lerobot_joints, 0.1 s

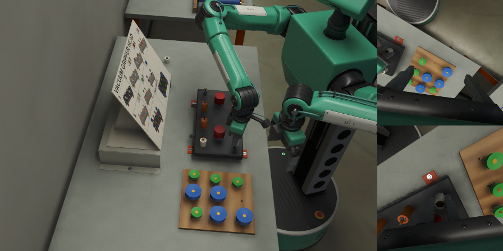R joints 106 -4 -104 94 -76 74 -48, 452 158 78, 1 0 -100, 61 79 0, 23. L joints -8 120 24 120 123 -87 38, 425 382 264, 0 0 -100, 0 100 0, 110. Torso joints 580. Base. Camera 945 1016 1151, -23 -65 -72, -96 28 5
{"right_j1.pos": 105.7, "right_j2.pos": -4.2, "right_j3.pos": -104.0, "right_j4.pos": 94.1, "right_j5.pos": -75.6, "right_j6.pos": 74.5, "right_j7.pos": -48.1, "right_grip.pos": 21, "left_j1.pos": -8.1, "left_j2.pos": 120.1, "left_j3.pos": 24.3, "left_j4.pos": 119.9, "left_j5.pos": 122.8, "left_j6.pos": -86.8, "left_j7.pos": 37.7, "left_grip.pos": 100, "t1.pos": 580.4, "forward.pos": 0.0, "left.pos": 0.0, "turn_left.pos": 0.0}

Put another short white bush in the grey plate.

{"right_j1.pos": 104.9, "right_j2.pos": -4.4, "right_j3.pos": -104.7, "right_j4.pos": 94.1, "right_j5.pos": -76.4, "right_j6.pos": 73.7, "right_j7.pos": -47.9, "right_grip.pos": 13, "left_j1.pos": -8.1, "left_j2.pos": 120.1, "left_j3.pos": 24.3, "left_j4.pos": 119.9, "left_j5.pos": 122.8, "left_j6.pos": -86.8, "left_j7.pos": 37.7, "left_grip.pos": 100, "t1.pos": 580.3, "forward.pos": 0.0, "left.pos": -0.1, "turn_left.pos": 0.0}
